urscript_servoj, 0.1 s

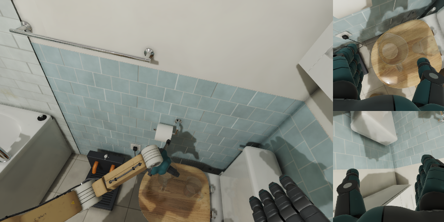R joints 104 34 79 34 -110 -67, 752 -170 712, 81 21 -55, -15 98 17, 156, tips 0 -96 181, 43 93 184, 14 93 184, -14 93 184, -43 93 184. L joints 64 22 81 13 -107 124, 768 260 230, 40 9 -91, 38 -92 8, 155, tips 0 92 180, 43 -89 184, 14 -89 184, -14 -89 184, -43 -89 184. Torso joints 192. Camera 444 -1 1067, 50 49 -71, 79 -59 15
servoj([1.8127, 0.5898, 1.3789, 0.5963, -1.9142, -1.1663]) # right
rq_move(0) # right
set_thumb([0.000, -0.096, 0.181]) # right
set_index([0.043, 0.093, 0.184]) # right
set_middle([0.014, 0.093, 0.184]) # right
set_ring([-0.014, 0.093, 0.184]) # right
set_little([-0.043, 0.093, 0.184]) # right
servoj([1.1114, 0.3791, 1.4096, 0.2325, -1.8704, 2.1723]) # left
rq_move(2) # left
set_thumb([0.000, 0.092, 0.180]) # left
set_index([0.043, -0.089, 0.184]) # left
set_middle([0.014, -0.089, 0.184]) # left
set_ring([-0.014, -0.089, 0.184]) # left
set_little([-0.043, -0.089, 0.184]) # left
set_torso([0.192])

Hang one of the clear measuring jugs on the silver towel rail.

servoj([1.8423, 0.5928, 1.3651, 0.5929, -1.9215, -1.1693]) # right
servoj([1.1181, 0.3848, 1.4202, 0.2373, -1.8802, 2.1749]) # left
rq_move(1) # left
set_thumb([0.000, 0.092, 0.181]) # left
set_index([0.043, -0.090, 0.183]) # left
set_middle([0.014, -0.090, 0.183]) # left
set_ring([-0.014, -0.090, 0.183]) # left
set_little([-0.043, -0.090, 0.183]) # left
set_torso([0.183])
